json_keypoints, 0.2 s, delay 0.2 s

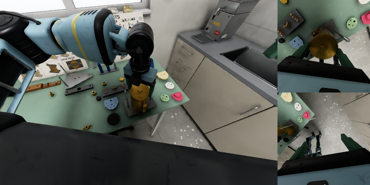R 395 -309 1233, 0 0 -100, 0 -100 0, 110. L 419 41 1014, 0 0 -100, -30 -95 0, 91. Base. Head 8 54. Camera 168 10 1341, 58 8 -81, 14 -99 0
{"right": {"points": [394.6, -308.7, 1353.4, 394.7, -243.5, 1233.5, 394.7, -373.5, 1233.3]}, "left": {"points": [418.7, 40.7, 1134.5, 402.4, -12.1, 1014.4, 436.0, 93.3, 1014.5]}, "base": [0.0, 0.0, 0.000], "head": [0.141, 0.941]}

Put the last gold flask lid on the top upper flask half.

{"right": {"points": [394.5, -308.6, 1353.4, 394.6, -243.5, 1233.5, 394.6, -373.5, 1233.3]}, "left": {"points": [418.9, 40.8, 1132.5, 400.9, -16.9, 1012.5, 437.6, 98.1, 1012.4]}, "base": [0.0, -0.1, 0.000], "head": [0.138, 0.940]}
